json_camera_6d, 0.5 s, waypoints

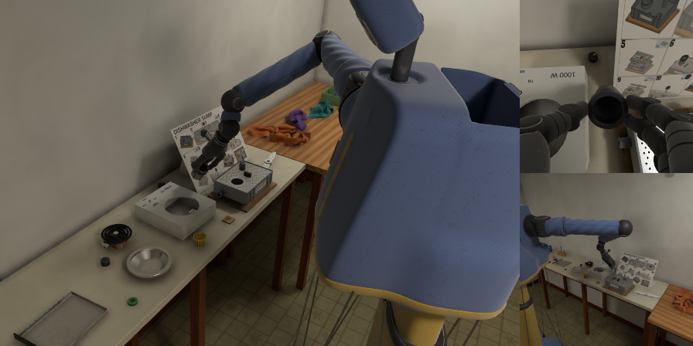R -233 -26 1840, -46 53 71, 63 -37 68, 49, tips 0 -36 176, 15 36 178, -15 36 178. Base. Camera 1108, 8 -86 -51
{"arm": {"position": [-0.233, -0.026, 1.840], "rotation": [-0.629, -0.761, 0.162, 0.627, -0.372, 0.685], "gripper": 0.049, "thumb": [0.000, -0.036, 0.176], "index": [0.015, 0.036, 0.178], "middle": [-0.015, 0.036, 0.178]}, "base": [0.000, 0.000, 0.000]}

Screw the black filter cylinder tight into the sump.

{"arm": {"position": [-0.092, -0.033, 1.892], "rotation": [-0.937, -0.248, 0.246, 0.338, -0.467, 0.817], "gripper": 0.034, "thumb": [0.000, -0.024, 0.173], "index": [0.015, 0.026, 0.176], "middle": [-0.015, 0.026, 0.176]}, "base": [0.000, 0.000, 0.000]}
